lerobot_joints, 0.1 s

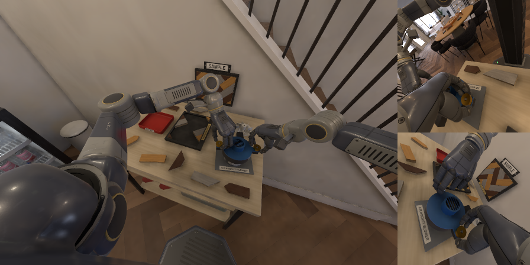R joints 45 103 -99 99 99 -42 3, 503 -88 113, 0 0 -100, 63 77 0, 31, tips 15 24 125, 23 70 126, 6 70 125, -10 40 66, -21 39 59. L joints 28 87 -85 72 123 -88 -80, 468 64 115, 0 0 -100, 56 83 -1, 31, tips 15 -24 124, 24 -70 125, 6 -69 126, -10 -41 65, -21 -39 59. Torso joints 494. Base. Head 20 47. Camera 110 26 555, 64 24 -73, 34 -94 0
{"right_j1.pos": 44.5, "right_j2.pos": 102.5, "right_j3.pos": -99.4, "right_j4.pos": 99.2, "right_j5.pos": 98.9, "right_j6.pos": -41.8, "right_j7.pos": 2.9, "right_grip.pos": 32, "right_thumb_x.pos": 15.3, "right_thumb_y.pos": 23.8, "right_thumb_z.pos": 124.7, "right_index_x.pos": 23.4, "right_index_y.pos": 70.0, "right_index_z.pos": 125.9, "right_middle_x.pos": 6.4, "right_middle_y.pos": 69.8, "right_middle_z.pos": 125.4, "right_ring_x.pos": -9.6, "right_ring_y.pos": 40.0, "right_ring_z.pos": 65.8, "right_little_x.pos": -21.4, "right_little_y.pos": 38.5, "right_little_z.pos": 58.9, "left_j1.pos": 28.5, "left_j2.pos": 87.4, "left_j3.pos": -84.7, "left_j4.pos": 71.5, "left_j5.pos": 122.6, "left_j6.pos": -87.8, "left_j7.pos": -80.4, "left_grip.pos": 32, "left_thumb_x.pos": 14.9, "left_thumb_y.pos": -24.0, "left_thumb_z.pos": 124.5, "left_index_x.pos": 23.8, "left_index_y.pos": -69.9, "left_index_z.pos": 125.2, "left_middle_x.pos": 6.2, "left_middle_y.pos": -69.4, "left_middle_z.pos": 125.5, "left_ring_x.pos": -10.3, "left_ring_y.pos": -41.0, "left_ring_z.pos": 65.1, "left_little_x.pos": -21.4, "left_little_y.pos": -39.3, "left_little_z.pos": 59.0, "t1.pos": 494.3, "forward.pos": 0.0, "left.pos": 0.0, "turn_left.pos": 0.0, "pan.pos": 20.1, "tilt.pos": 47.0}

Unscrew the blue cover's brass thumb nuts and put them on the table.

{"right_j1.pos": 44.7, "right_j2.pos": 102.5, "right_j3.pos": -99.2, "right_j4.pos": 99.3, "right_j5.pos": 99.1, "right_j6.pos": -42.0, "right_j7.pos": 2.8, "right_grip.pos": 32, "right_thumb_x.pos": 15.9, "right_thumb_y.pos": 23.2, "right_thumb_z.pos": 124.5, "right_index_x.pos": 23.7, "right_index_y.pos": 70.1, "right_index_z.pos": 125.9, "right_middle_x.pos": 6.4, "right_middle_y.pos": 69.8, "right_middle_z.pos": 125.4, "right_ring_x.pos": -9.6, "right_ring_y.pos": 40.0, "right_ring_z.pos": 65.8, "right_little_x.pos": -21.2, "right_little_y.pos": 38.6, "right_little_z.pos": 59.0, "left_j1.pos": 28.4, "left_j2.pos": 87.5, "left_j3.pos": -84.8, "left_j4.pos": 71.5, "left_j5.pos": 122.6, "left_j6.pos": -87.8, "left_j7.pos": -80.2, "left_grip.pos": 32, "left_thumb_x.pos": 14.8, "left_thumb_y.pos": -23.8, "left_thumb_z.pos": 124.5, "left_index_x.pos": 23.7, "left_index_y.pos": -69.9, "left_index_z.pos": 125.2, "left_middle_x.pos": 6.2, "left_middle_y.pos": -68.6, "left_middle_z.pos": 125.5, "left_ring_x.pos": -10.3, "left_ring_y.pos": -40.2, "left_ring_z.pos": 65.7, "left_little_x.pos": -21.0, "left_little_y.pos": -39.4, "left_little_z.pos": 59.1, "t1.pos": 494.3, "forward.pos": 0.0, "left.pos": 0.0, "turn_left.pos": 0.0, "pan.pos": 20.0, "tilt.pos": 47.0}
